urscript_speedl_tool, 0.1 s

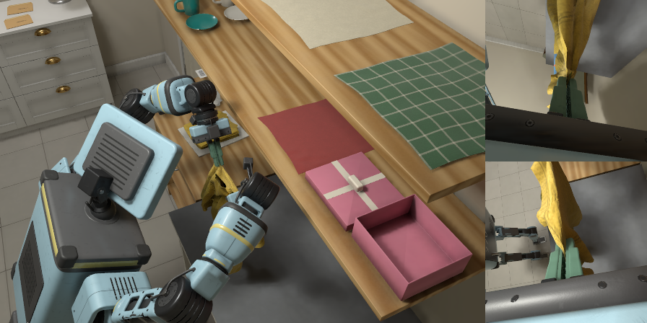R -25 1000 841, -24 82 52, 91 -1 42, 3. L -93 985 986, 22 82 -53, 92 1 40, 3. Base. Camera 1449, -2 71 71, 100 2 0

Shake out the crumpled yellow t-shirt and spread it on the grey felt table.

speedl(in_tool([0.000, 0.000, 0.000, 0.00, 0.00, 0.00]), a=5) # right
rq_move(254) # right
speedl(in_tool([0.000, 0.000, 0.000, 0.00, 0.00, 0.00]), a=5) # left
rq_move(248) # left
set_base([0.000, 0.000, 0.00])
